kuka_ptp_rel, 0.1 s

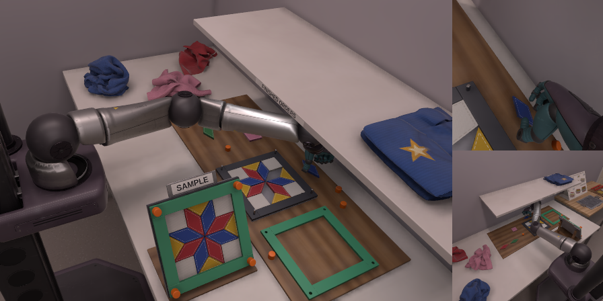R joints -8 96 -97 50 134 76 -69, 769 -119 24, 0 0 -100, 91 41 0, 24, tips 17 20 106, 17 74 108, 6 44 74, -10 40 66, -21 39 59. Torso joints 646. Base. Camera 52 -810 851, 39 67 -64, 89 -45 7

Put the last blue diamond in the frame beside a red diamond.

PTP_REL {A1 -0.18, A2 0.21, A3 0.12, A4 0.25, A5 0.02, A6 -0.36, A7 0.24}
GRIP(24.0)
